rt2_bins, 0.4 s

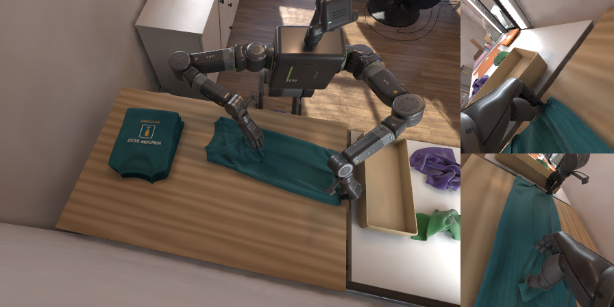R 334 -215 54, -2 1 -100, 65 76 0, 60, tips 15 9 124, 21 84 126, 4 84 126, -13 84 121, -27 87 109. L 597 178 32, 0 0 -100, -53 -85 0, 0, tips 14 -41 125, 21 -53 126, 4 -48 125, -12 -47 121, -27 -49 109. Base. Camera 861 -297 1070, -40 -2 -92, -3 100 -1

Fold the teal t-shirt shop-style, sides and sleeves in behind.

0 128 128 131 128 128 128 96 128 128 128 128 128 128 128 128 128 128 128 128 128 128 128 129 129 128 128 128 128 255 128 133 131 128 125 130 128 125 129 127 127 128 127 126 129 128 128 128
